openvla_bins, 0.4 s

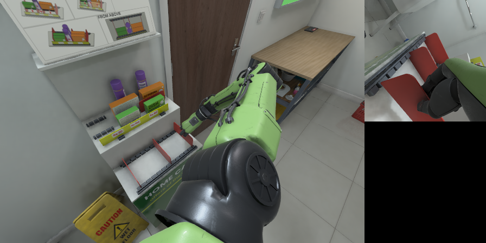R 14 62 822, -34 39 86, -70 50 -50, 0, tips 16 40 124, 24 54 125, 7 53 125, -10 43 56. Base. Head -62 48. Camera 1560, 0 -67 -74

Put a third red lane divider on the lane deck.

128 129 130 128 128 128 0 128 128 128 128 128 128 128 128 128 128 128 128 128 128 128 128 128
